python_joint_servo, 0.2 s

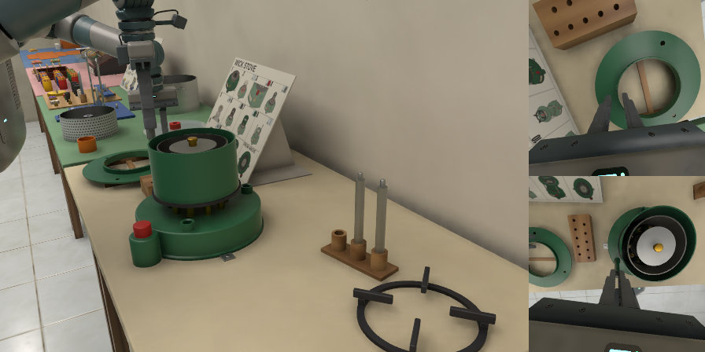R joints 112 -5 -99 116 -73 71 -64, 350 134 1019, 0 0 -100, 0 -100 0, 8. L joints 102 87 -122 129 77 -74 -46, 377 468 858, 0 0 -100, -100 0 0, 26. Torso joints 707. Base. Camera 321 -879 1274, 24 90 -37, 96 -28 -5
right.servo_j([1.963, -0.089, -1.732, 2.017, -1.283, 1.236, -1.113])
right.gripper.move(0.008)
left.servo_j([1.782, 1.521, -2.133, 2.256, 1.349, -1.295, -0.810])
left.gripper.move(0.026)
torso.move(0.707)
base.move(0.000, 0.000, 0.000)

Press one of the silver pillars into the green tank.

right.servo_j([1.966, -0.088, -1.737, 2.021, -1.280, 1.224, -1.113])
right.gripper.move(0.000)
left.servo_j([1.784, 1.521, -2.131, 2.256, 1.351, -1.298, -0.811])
